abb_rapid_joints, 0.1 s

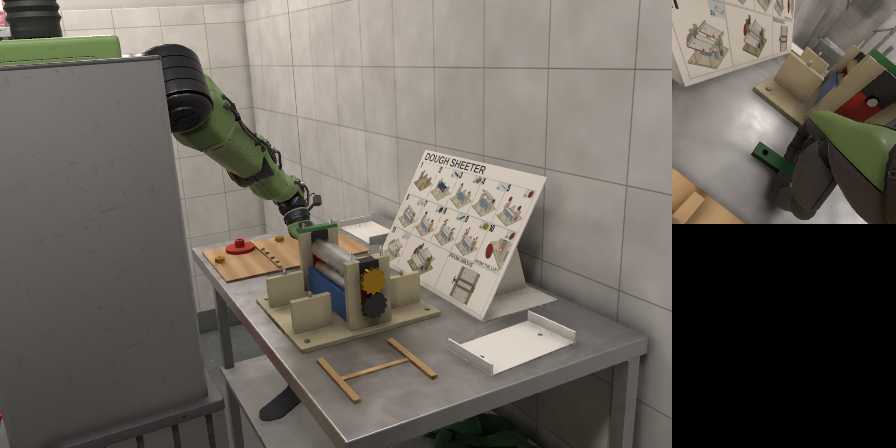R joints 49 32 14 -99 144, 413 -523 -4, 0 0 -100, -100 -8 0, 6, tips 18 32 106, 18 61 107, 7 45 63, -10 43 56. Torso joints 801. Base. Camera -866 19 533, 87 -41 -28, -44 -90 -6
MoveAbsJ [49.3,32.1,13.6,-98.8,144.4], vmax, fine, tool0;
g_MoveTo 6.1;
Set_thumb [18.1,32.0,105.8];
Set_index [18.0,61.0,107.3];
Set_middle [6.7,45.0,62.9];
Set_ring [-10.1,42.6,55.9];
Set_torso [801.2];
Set_base [0.0,0.0,0.0];

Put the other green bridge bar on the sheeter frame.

MoveAbsJ [49.3,32.1,13.1,-98.2,144.4], vmax, fine, tool0;
g_MoveTo 0.0;
Set_thumb [18.3,34.8,103.9];
Set_index [19.1,54.8,104.7];
Set_middle [6.8,44.3,63.4];
Set_ring [-10.1,42.7,55.8];
Set_torso [803.8];
